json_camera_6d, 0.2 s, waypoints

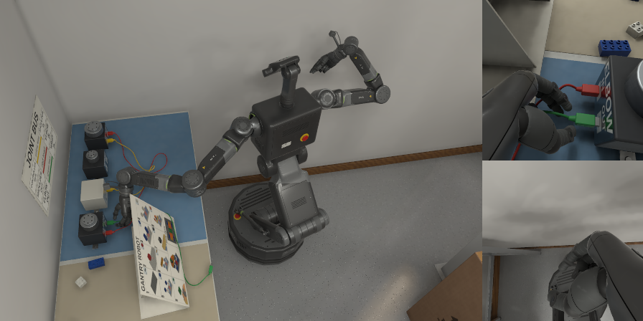R 366 -457 2046, -73 67 14, -5 -26 96, 18, tips 15 24 124, 15 70 126, 6 43 74, -10 40 66, -21 39 60. L -557 270 1806, -57 63 53, -57 -76 31, 20, tips 15 -29 124, 24 -64 126, 6 -64 125, -10 -41 63, -22 -40 57. Base. Camera 1652, 3 -61 -79
{"right": {"position": [0.366, -0.457, 2.046], "rotation": [-0.681, -0.697, -0.226, -0.051, -0.263, 0.964], "gripper": 0.018, "thumb": [0.015, 0.024, 0.124], "index": [0.015, 0.070, 0.126], "middle": [0.006, 0.043, 0.074], "ring": [-0.010, 0.040, 0.066], "little": [-0.021, 0.039, 0.060]}, "left": {"position": [-0.557, 0.270, 1.806], "rotation": [-0.599, 0.122, -0.791, -0.565, -0.764, 0.311], "gripper": 0.020, "thumb": [0.015, -0.029, 0.124], "index": [0.024, -0.064, 0.126], "middle": [0.006, -0.064, 0.125], "ring": [-0.010, -0.041, 0.063], "little": [-0.022, -0.040, 0.057]}, "base": [0.000, 0.000, 0.000]}

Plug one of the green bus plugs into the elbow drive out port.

{"right": {"position": [0.366, -0.457, 2.045], "rotation": [-0.681, -0.697, -0.226, -0.051, -0.263, 0.963], "gripper": 0.018, "thumb": [0.015, 0.024, 0.124], "index": [0.015, 0.070, 0.126], "middle": [0.006, 0.043, 0.075], "ring": [-0.010, 0.040, 0.066], "little": [-0.021, 0.039, 0.060]}, "left": {"position": [-0.557, 0.271, 1.806], "rotation": [-0.597, 0.125, -0.793, -0.568, -0.764, 0.307], "gripper": 0.020, "thumb": [0.015, -0.030, 0.124], "index": [0.024, -0.064, 0.126], "middle": [0.006, -0.064, 0.125], "ring": [-0.010, -0.041, 0.066], "little": [-0.021, -0.040, 0.059]}, "base": [0.000, 0.000, 0.000]}
